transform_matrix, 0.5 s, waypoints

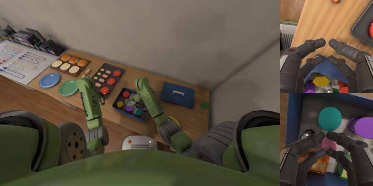R 386 -3 98, -18 3 -98, 15 99 0, 1, tips 18 -9 146, 18 8 146, -18 8 146, -18 -8 146. L 415 314 117, 0 -1 -100, 100 8 0, 5, tips 18 11 146, 18 -9 146, -18 -11 146, -18 11 146. Base. Head 0 60. Camera 100 2 817, 49 0 -87, 0 -100 0
right matrix: -0.972 0.151 -0.182 0.386 0.148 0.989 0.030 -0.003 0.184 0.002 -0.983 0.098; gripper: 0.001; thumb: 0.018 -0.009 0.146; index: 0.018 0.008 0.146; middle: -0.018 0.008 0.146; ring: -0.018 -0.008 0.146
left matrix: -0.081 0.997 0.000 0.415 0.997 0.081 -0.007 0.314 -0.007 -0.001 -1.000 0.117; gripper: 0.005; thumb: 0.018 0.011 0.146; index: 0.018 -0.009 0.146; middle: -0.018 -0.011 0.146; ring: -0.018 0.011 0.146
base: 0.000 0.000 0.000
head: 0.001 1.052

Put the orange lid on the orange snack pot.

right matrix: -0.981 0.152 -0.120 0.415 0.150 0.988 0.019 -0.112 0.122 0.001 -0.993 0.119; gripper: 0.005; thumb: 0.018 -0.011 0.147; index: 0.018 0.009 0.147; middle: -0.018 0.007 0.147; ring: -0.018 -0.007 0.147
left matrix: -0.231 0.973 -0.001 0.418 0.973 0.231 -0.002 0.339 -0.002 -0.002 -1.000 0.109; gripper: 0.023; thumb: 0.018 0.020 0.147; index: 0.018 -0.019 0.146; middle: -0.018 -0.021 0.146; ring: -0.018 0.021 0.147
